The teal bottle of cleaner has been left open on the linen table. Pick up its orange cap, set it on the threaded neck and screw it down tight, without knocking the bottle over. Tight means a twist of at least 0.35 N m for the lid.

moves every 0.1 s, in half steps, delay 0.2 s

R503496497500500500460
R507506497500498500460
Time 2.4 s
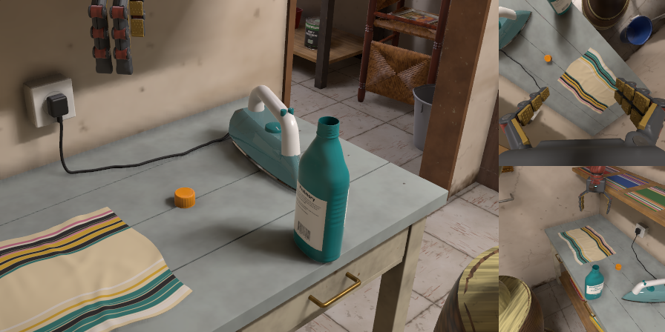C530 R460581461500600500494500400132e548486409

R515522497500492500460
R526548502500484500500
R533576508502476502460
R537598517502470500460
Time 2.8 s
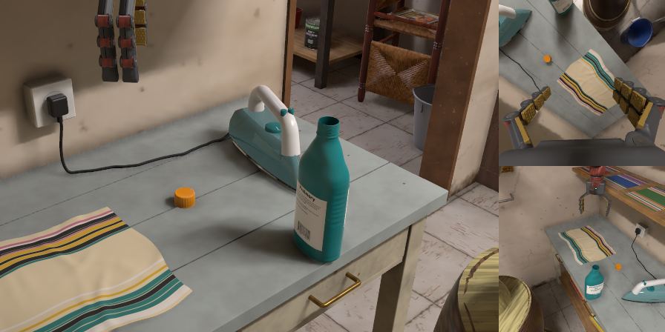C530 R462585461500600500498500400124e548486409

R537610525500464500460
R532616532500462500468
R530618538500462500500
R528616539502462500500
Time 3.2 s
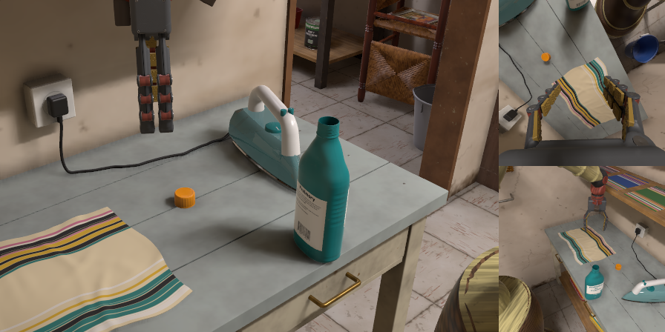C530 R469606465500600500521499402088e548490412

R525614543502462502500
R519610550502462502500
R510604564502460500500
R497596575502460500500
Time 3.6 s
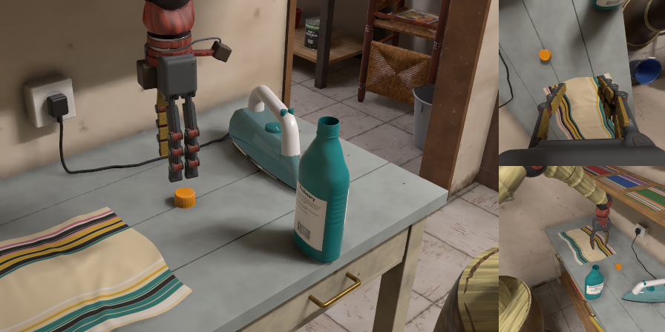C530 R474631474500600499547499412070e542499421

R487584585502462500500
R482566586502466502500
R482552580502470502500
R484536562503476503500
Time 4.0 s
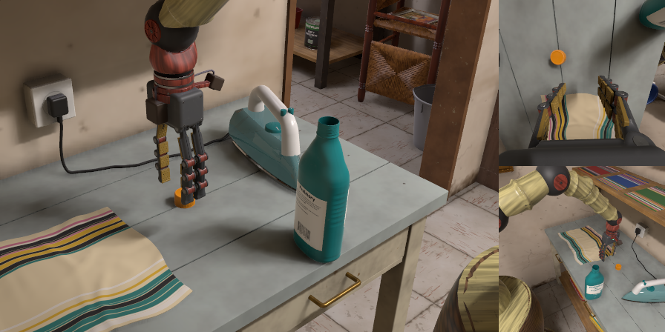C530 R472651491501600499570499428070e535515435

R489522540503484503500
R493508521504492501500
hold
hold
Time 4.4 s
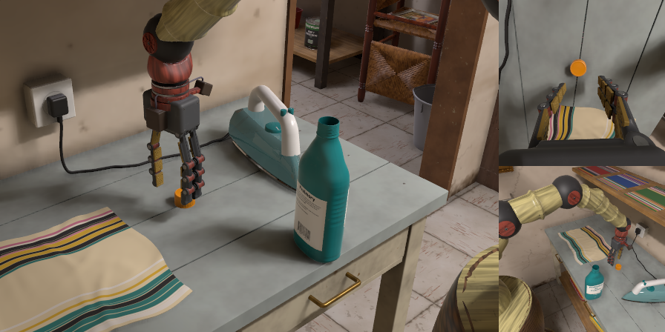C530 R469659502500600499580499440070e531528444

hold
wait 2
R503494497
R503492497
hold
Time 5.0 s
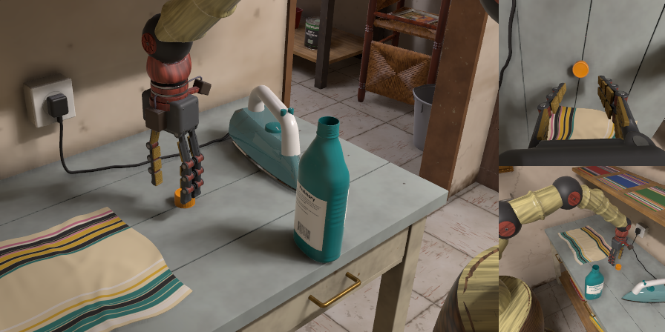C530 R469659503500600500580500440070e531529444

hold
hold
R508506508
R516518520
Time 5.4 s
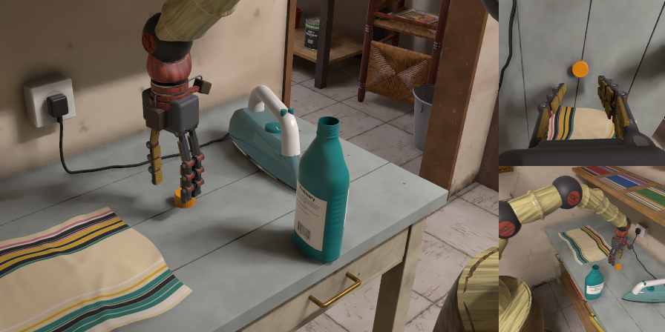C530 R469659503500600500580500440070e531528444

R522532528
R522536530
R516532518
R508522508
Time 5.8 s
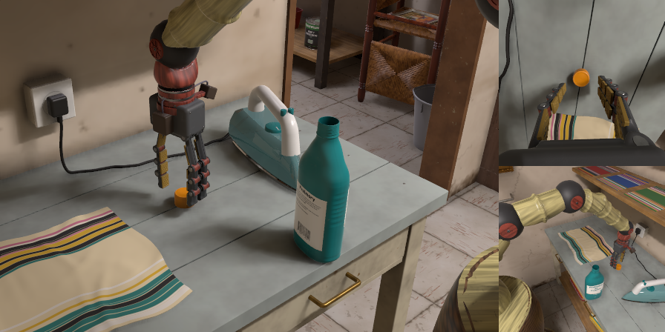C530 R472664508500600500580500440070e532531447

R502508500
hold
hold
hold
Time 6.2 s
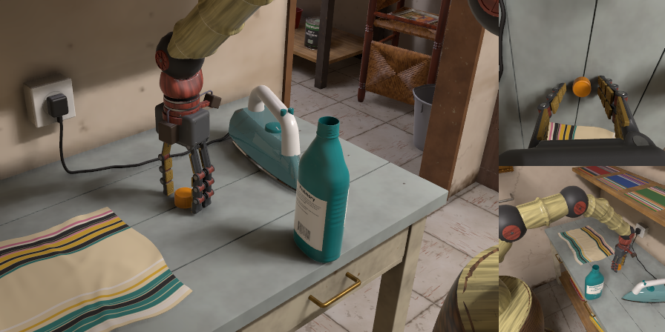C530 R473669510500600500580500440070e532536449

R502496498500500500460
R502496498500500500460
R502496498500500500460
hold
R503496497500500502460
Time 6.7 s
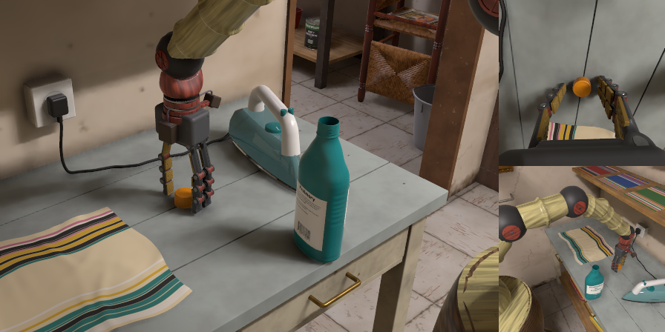C530 R473669510500600500580500440070e532536449

R503496497500500502463
R502496498500500500500
hold
R500496498
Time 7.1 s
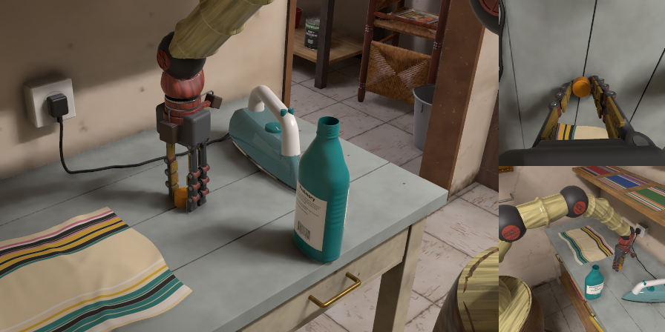C530 R473669509500600500580500440039e532535449

hold
hold
hold
R502480492
R506460485
